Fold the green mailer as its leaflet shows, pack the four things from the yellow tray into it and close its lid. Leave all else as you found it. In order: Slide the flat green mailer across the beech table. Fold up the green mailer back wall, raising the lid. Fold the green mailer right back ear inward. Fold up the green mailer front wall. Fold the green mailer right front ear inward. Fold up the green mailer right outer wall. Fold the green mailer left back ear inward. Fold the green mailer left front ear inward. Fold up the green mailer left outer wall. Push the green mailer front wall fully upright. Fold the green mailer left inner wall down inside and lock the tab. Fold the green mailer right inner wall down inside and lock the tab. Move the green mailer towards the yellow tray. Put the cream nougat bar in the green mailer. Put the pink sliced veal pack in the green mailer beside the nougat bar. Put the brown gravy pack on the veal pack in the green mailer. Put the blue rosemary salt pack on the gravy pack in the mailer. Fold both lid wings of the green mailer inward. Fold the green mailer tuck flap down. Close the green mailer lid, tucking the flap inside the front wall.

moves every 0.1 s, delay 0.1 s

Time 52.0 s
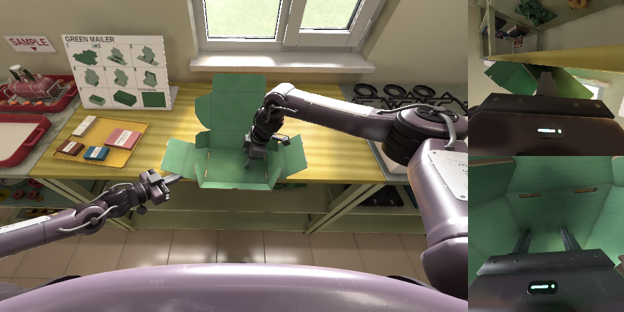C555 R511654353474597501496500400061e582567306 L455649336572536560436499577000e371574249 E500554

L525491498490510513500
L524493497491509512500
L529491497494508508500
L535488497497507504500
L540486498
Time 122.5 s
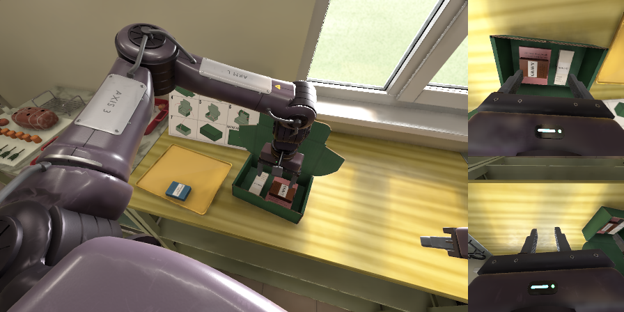C549 R604610281506594534402500517035e620548187 L528632337500600500410500544093e460538336 E530549

L449504501500497500500
L449507501500496500500
L450508501500496500500
L450509501500496501500e456505491
L449508502500496501500e456504487
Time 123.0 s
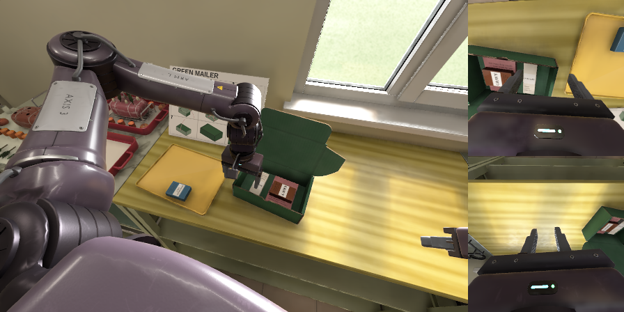C549 R605610281506594534402500517035e620548187 L501635338501600501408500539093e434540334 E530549

L449507502
L450506501500498500500
L450506501
L450506501500499500500
L449507501
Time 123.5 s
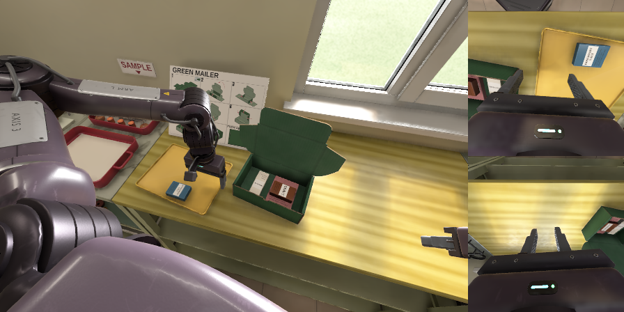C549 R605610281506594534402500517035e620548187 L474639339501600500406500535093e408545324 E530549

L450508501500499501500
L452512500
L457515500500499500500
L474510500
hold
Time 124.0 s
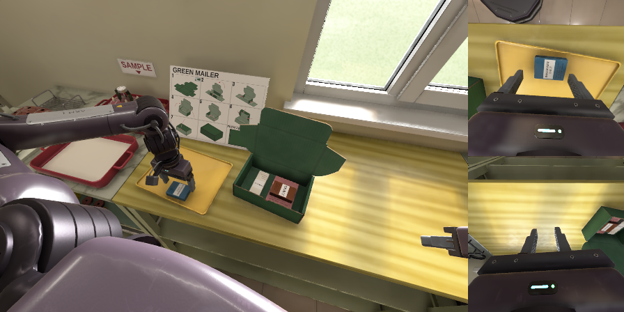C549 R605610281506594534402500517035e621548187 L449645340501600500406501533093e389556305 E530549

L500499500
L501499499500500501500
L500501499
L500511499
L499522499
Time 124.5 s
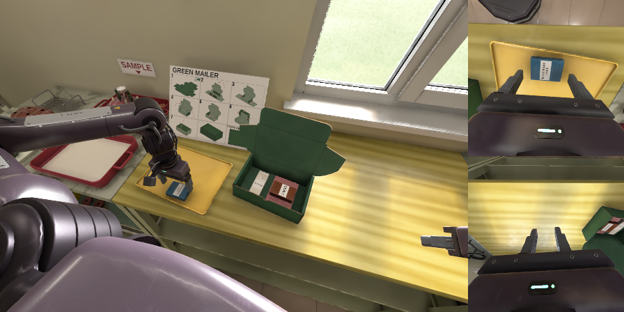C549 R605610281506594534402500517035e621548188 L448646340500600500406500533093e388557304 E530549

L499523499
L500517499
L500508499
hold
hold
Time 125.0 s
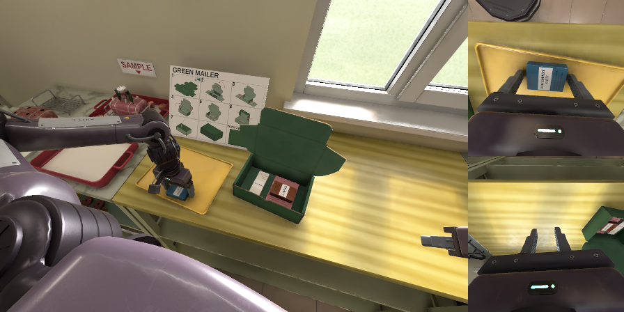C549 R605610281506594534402500517035e621548187 L448655340500600500406500533093e390557306 E530549

L500499499500500500497
hold
hold
hold
L500499499500500500497
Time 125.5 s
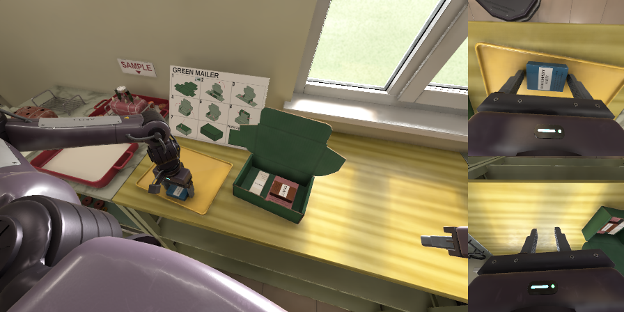C549 R605610281506594534402500517035e621548187 L448655340500600500406500533090e390557306 E530549

hold
L500499499501500500497
hold
L500499499500500500497
hold
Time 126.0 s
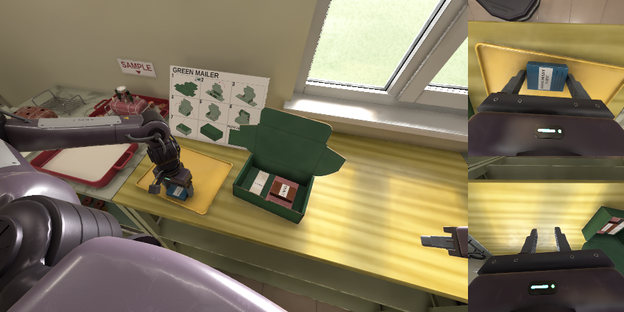C549 R605610281506594534402500517035e621548187 L448655340500600500406500533082e390557306 E530549

L499500499500500500497
L499500499
L500499499500500500497
L500499499
L500499499500500500497
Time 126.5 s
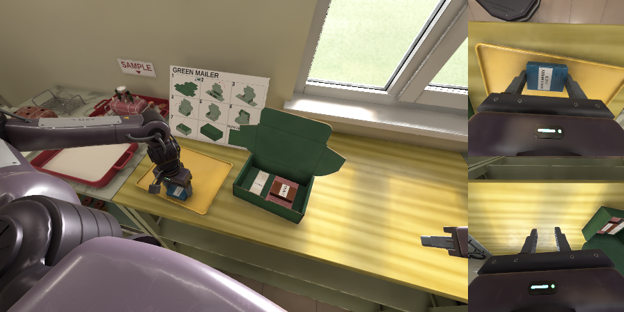C549 R605610281506594534402500517035e621548187 L448655340500600500406500533076e390557306 E530549

hold
L500499499500500500497
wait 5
L501499498
hold
L500499499
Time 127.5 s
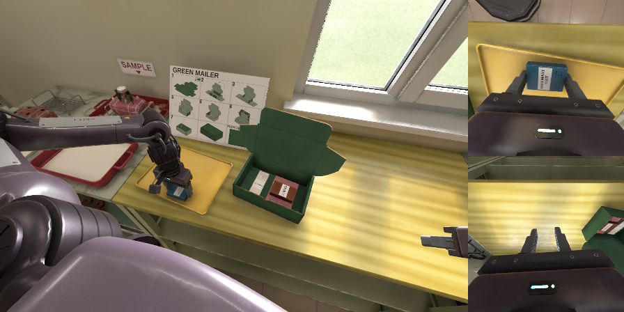C549 R605610281506594534402500517035e621548187 L449655340500600500406500533074e390556307 E530549

hold
L501496499
L507481499500501499500
L515466499500502499500
L530468498500502500500
L544477498500502501500
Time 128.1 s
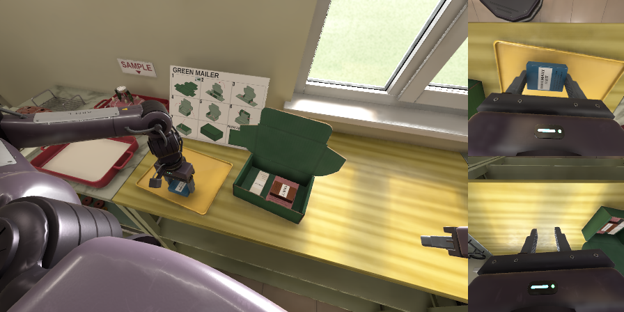C549 R605610281506594534402500517035e621548187 L454646340501600500406501535074e390556307 E530549

L550484499500502501500
L551486499500503500500
L549485499500503499500
L548484498500502499500
L549485497500502500500e547479524
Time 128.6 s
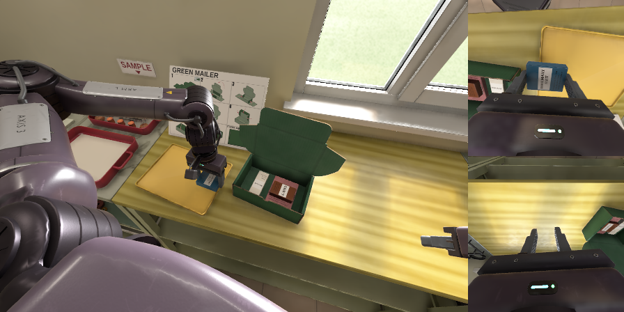C549 R605610281506594534402500517035e620548187 L480637339500600500408500539074e409548325 E530549

L550486498500502500500e551478520
L550488498500502500500e550486516
L551491497500502499500e550492512
L551494497
L550495496500501500500
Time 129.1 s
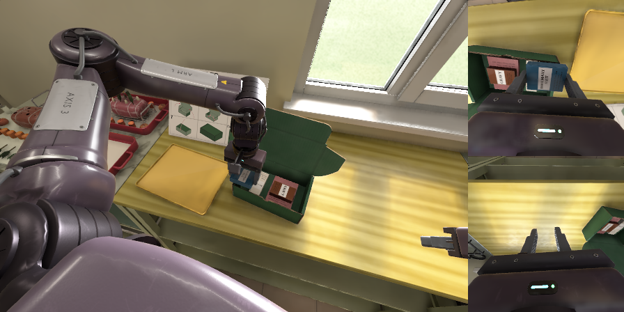C549 R604610281506594534402500517035e620548187 L508631338500600500409500542074e435539335 E530549

L550496496500501500500
L550499496501501499500
L549505496500502499500e550504496
L544508497500502499500e547504493
L526506498
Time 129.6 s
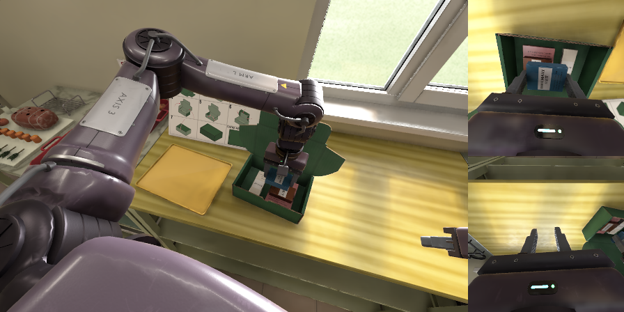C549 R604610281506594534402500517035e620548187 L536632336500600500410500545074e463540335 E530549

hold
hold
hold
hold
hold
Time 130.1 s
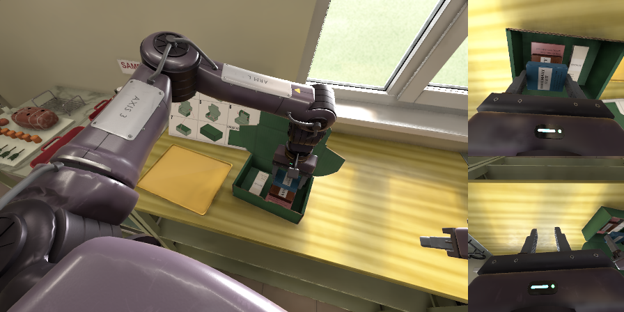C549 R604610281506594534402500517035e620548187 L541633336500600500411500545074e470541334 E530549

hold
L498500500
hold
L498499500
hold
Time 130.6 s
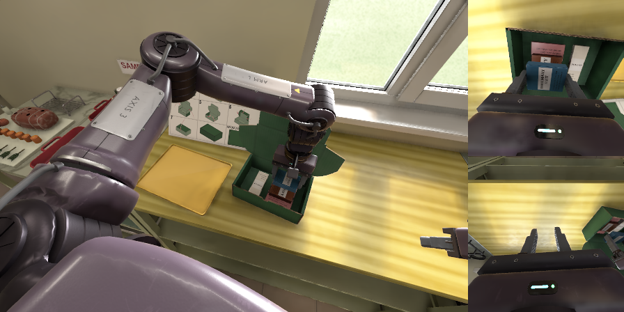C549 R604610281506594534402500517035e620548187 L540633336500600500411500545074e470541334 E530549

hold
L499518500
L498535500
L498534500
L499521500500501500514
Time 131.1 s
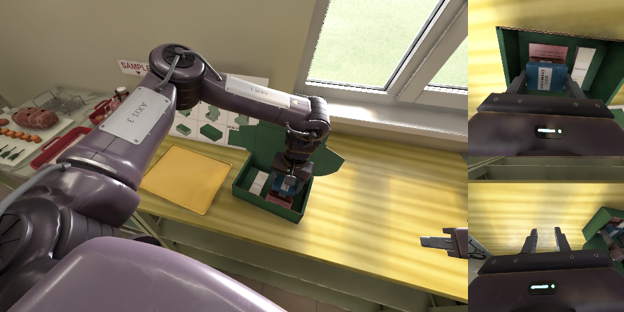C549 R604610281506594534402500517035e620548187 L540643336500600500411500545074e471545334 E530549

L499510499
hold
hold
L498500500
hold
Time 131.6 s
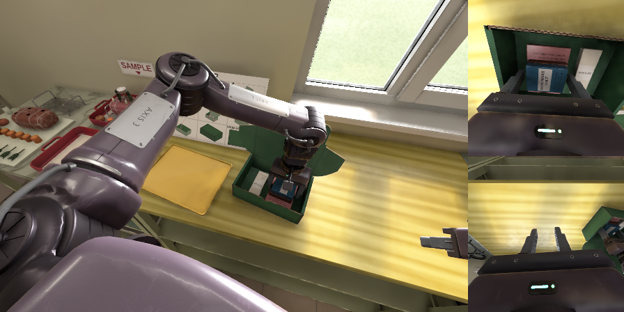C549 R604610281506594534402500517035e620548187 L541647336500600500411500546088e472549335 E530549

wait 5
L498499500
hold
hold
hold
R497493503498493499505 L499477499e498487499
R495488507496485498500 L497456500500501500497e495475498
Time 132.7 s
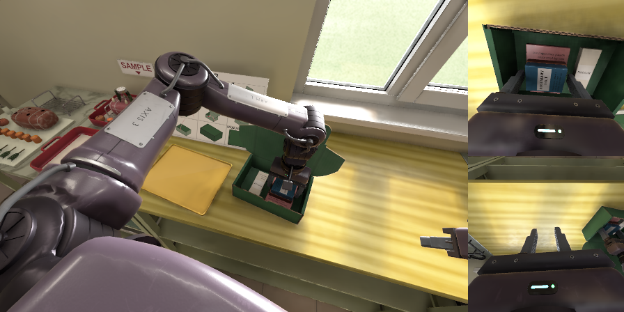C549 R604610281506594534402500517035e620548187 L540647336500600500411500546088e472549335 E530549

R493487513495482497500e503483526 L491452503500506500500e489473498
R490488518495482497500e501476531 L485459505500513500500e485474498
R489490523495483498500e498471534 L479464508500517500500e482469495
R488491525495483498500e494469536 L475466509500518500497e478470495
R489493523495482497500e491469536 L475469509500518500500e479475494
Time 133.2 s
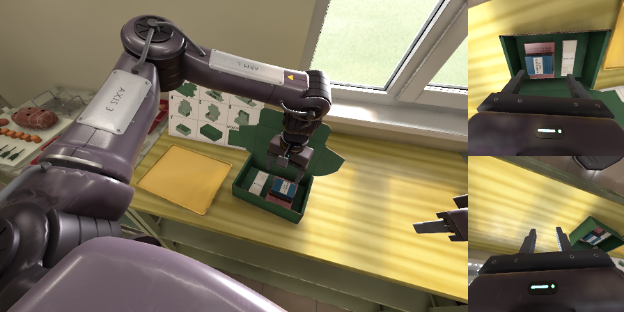C549 R601604290500596527401504486040e620537200 L535625339500600500420500560085e464533333 E530549

R489494521495483497500e490474534 L477473508500517500497e483475492
R491495518496483497500e490482532 L480478507500517501500e486479491
R492496515496482498500e491487529 L483481506500518501497e488485493
R494497510495483498500 L485484505500518500500
R495497507495483498500 L488486504500518500497
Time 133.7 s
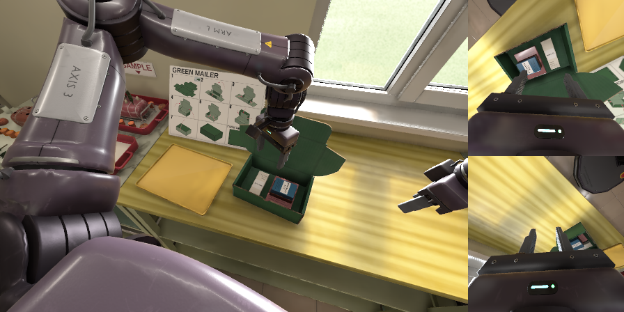C549 R596601301497599517412505454040e616525217 L524611343500600500445500583076e453520329 E530549

R495497505495483498500e489488520 L490488503500518500500
R496496505496483497500e485483519 L491490501500517500497
R496495506496482497500e484484520 L493491501500517500500
R496495507495482497500e485488522 L494493501500518501497
R496496508495483497500e485491524 L495494501500518500500
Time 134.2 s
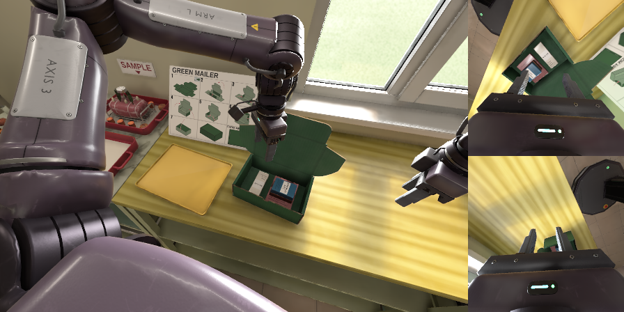C549 R594600305498600507432503427040e609517227 L519605345500600500475500597070e448517327 E530549

R496497508496484498500e485493522 L496495500500517500497
R497498504497490499500 L496495500500517500500
L496494499500518500497
L496494499500518500500
L497494499501518500497
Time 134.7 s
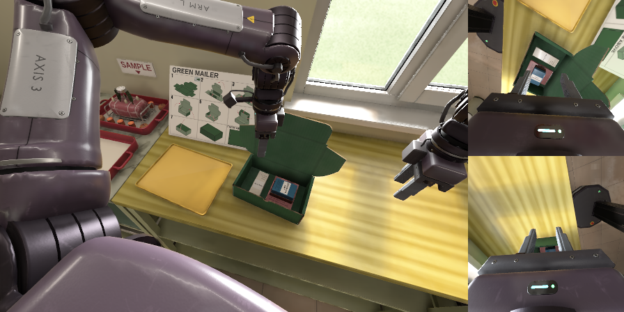C549 R593599308500600500450500413040e604514234 L517602346500600500509500600061e446514325 E530549

L496495500501517500500
L495495500500517500497
L495495501500518500500
L496495501500517500497
R499499499 L497497499500510500500
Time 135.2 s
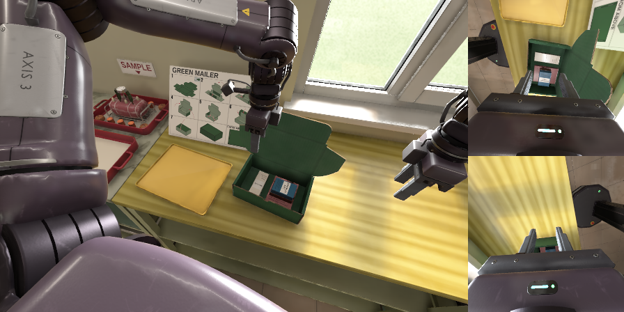C549 R593599308500600500450500414040e604514235 L515599346500600500542500591055e445512323 E530549

L499498499500503500497
L499499499
L499499499500499500497
hold
L500499499500500500497 B500501501
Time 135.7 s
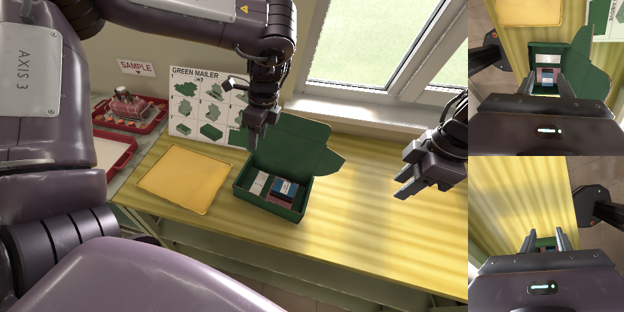C549 R593599308500600500450500414040e604514235 L514599347500600500550500587046e444511323 E530549

B496509504
L499500499500500500497 B489522510
B483534516
B482538518
B485532515
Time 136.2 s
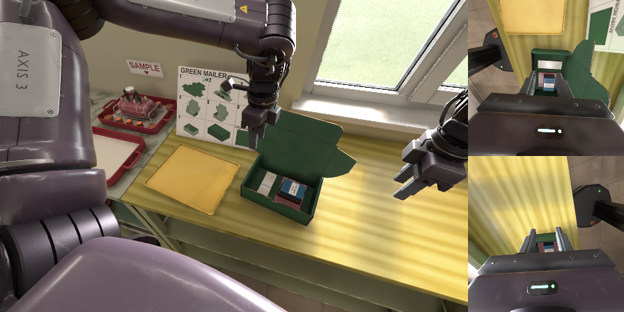C549 R592599308499600500450500414040e600514235 L513599347499600500550501587040e440511323 E530549

B491518509
hold
hold
hold
hold
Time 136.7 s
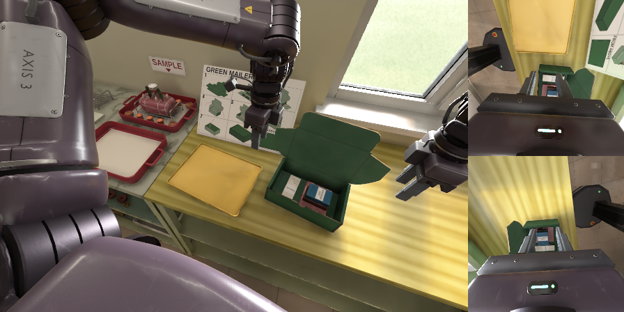C549 R595599308500600500450500414040e605514234 L516599346500600500550500586040e447511323 E530549

hold
hold
hold
hold
hold
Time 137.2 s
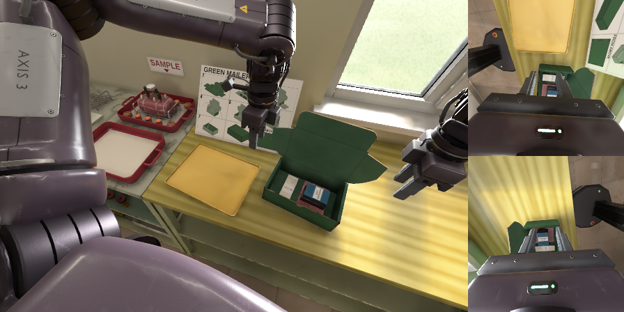C549 R593598308500600500450500414040e605514234 L514599347500600500550500587040e445511323 E530549

R503500501 L504499501
R507500513 L511499516
R513501527499500501500 L520500532499500501500
R516503536 L527503540
R516504538 L531504540
